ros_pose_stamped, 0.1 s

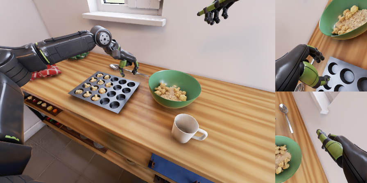R 622 -136 334, 0 -1 -100, 87 49 -1, 0, tips 64 96 80, 23 81 105, 5 84 111, -13 78 105, -32 69 91. L 578 198 110, 7 6 -100, -69 72 0, 45, tips 15 -17 124, 24 -77 125, 7 -77 125, -10 -40 66, -21 -39 59. Base. Head 15 42. Camera 104 22 436, 72 19 -67, 26 -97 0
right_pose: {position: {x: 0.6224, y: -0.1364, z: 0.3342}, orientation: {x: -0.503, y: -0.864, z: 0.004, w: 0.000}}
right_gripper: {position: 0.0000}
right_thumb: {thumb_x: 0.0643, thumb_y: 0.0960, thumb_z: 0.0799}
right_index: {index_x: 0.0229, index_y: 0.0807, index_z: 0.1052}
right_middle: {middle_x: 0.0051, middle_y: 0.0842, middle_z: 0.1107}
right_ring: {ring_x: -0.0130, ring_y: 0.0784, ring_z: 0.1053}
right_little: {little_x: -0.0319, little_y: 0.0689, little_z: 0.0908}
left_pose: {position: {x: 0.5784, y: 0.1984, z: 0.1104}, orientation: {x: -0.372, y: 0.927, z: 0.017, w: 0.044}}
left_gripper: {position: 0.0447}
left_thumb: {thumb_x: 0.0151, thumb_y: -0.0171, thumb_z: 0.1241}
left_index: {index_x: 0.0237, index_y: -0.0765, index_z: 0.1252}
left_middle: {middle_x: 0.0065, middle_y: -0.0771, middle_z: 0.1253}
left_ring: {ring_x: -0.0097, ring_y: -0.0400, ring_z: 0.0663}
left_little: {little_x: -0.0211, little_y: -0.0391, little_z: 0.0595}
base: {forward: 0.0000, left: 0.0000, turn_left: 0.000}
head: {pan: 0.261, tilt: 0.734}

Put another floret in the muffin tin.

right_pose: {position: {x: 0.6223, y: -0.1363, z: 0.3344}, orientation: {x: -0.503, y: -0.864, z: 0.004, w: 0.000}}
right_thumb: {thumb_x: 0.0643, thumb_y: 0.0952, thumb_z: 0.0793}
right_index: {index_x: 0.0229, index_y: 0.0808, index_z: 0.1052}
right_middle: {middle_x: 0.0051, middle_y: 0.0844, middle_z: 0.1108}
right_ring: {ring_x: -0.0130, ring_y: 0.0786, ring_z: 0.1053}
right_little: {little_x: -0.0319, little_y: 0.0690, little_z: 0.0909}
left_pose: {position: {x: 0.5876, y: 0.1489, z: 0.1282}, orientation: {x: -0.334, y: 0.940, z: 0.021, w: 0.066}}
left_gripper: {position: 0.0450}
left_thumb: {thumb_x: 0.0152, thumb_y: -0.0168, thumb_z: 0.1241}
left_index: {index_x: 0.0236, index_y: -0.0766, index_z: 0.1252}
left_middle: {middle_x: 0.0065, middle_y: -0.0772, middle_z: 0.1252}
left_ring: {ring_x: -0.0097, ring_y: -0.0401, ring_z: 0.0665}
left_little: {little_x: -0.0209, little_y: -0.0389, little_z: 0.0590}
base: {forward: 0.0000, left: 0.0002, turn_left: 0.000}
head: {pan: 0.259, tilt: 0.734}
